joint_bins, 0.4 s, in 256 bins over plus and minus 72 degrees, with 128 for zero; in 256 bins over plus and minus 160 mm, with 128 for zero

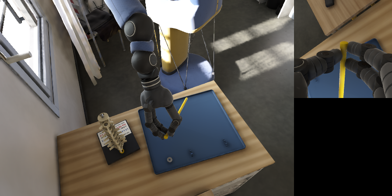R joints 20 131 -43 104 -33 15 -101, 531 -923 289, 49 -23 -84, -83 -43 -36, 4, tips 0 -12 176, 15 15 178, -15 13 178. Torso joints 505. Base. Camera 742 -1154 935, -46 37 -81, 74 67 -11

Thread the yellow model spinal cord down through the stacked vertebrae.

150 142 110 136 150 125 92 0 128 128 128 128 128 128 128 128 128 128 128 128 128
